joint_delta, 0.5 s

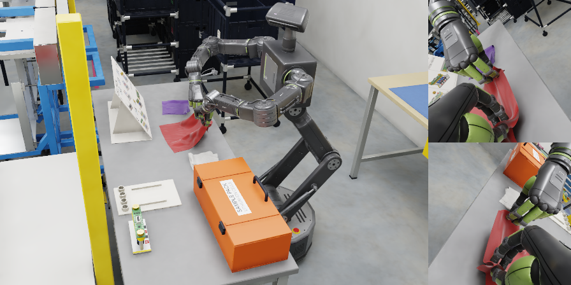R joints 76 43 -82 106 96 -58 -28, 428 -67 81, 0 -1 -100, 7 100 -1, 0, tips 16 43 122, 24 58 124, 6 57 124, -10 43 56, -22 42 51. L joints 92 44 -102 108 104 -45 -25, 428 69 85, 0 -1 -100, -14 99 -1, 0, tips 16 -44 122, 23 -58 125, 7 -56 124, -10 -43 56, -22 -42 51. Torso joints 420. Base. Camera 911 1927 1257, -23 -80 -55, -97 25 3

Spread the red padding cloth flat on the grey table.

R459522470551448548522500t501514494i498492497m500493497r500500500l500500500 L468516463557413553557500t501486494i499509497m499507497r499500500l501501500 B500500500
